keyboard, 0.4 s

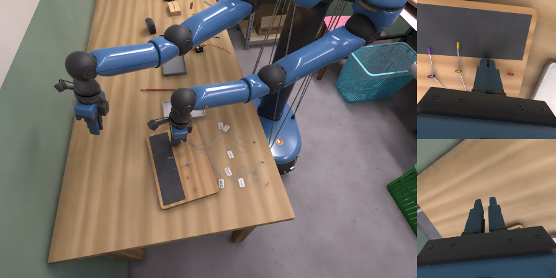R -365 597 414, -20 96 -19, 8 21 97, 14. L -124 708 428, -23 97 -5, -21 0 98, 2. Camera 739, 0 85 53, 100 0 0

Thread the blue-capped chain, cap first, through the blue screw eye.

L> a18 r3 s6 k1 j6 x2
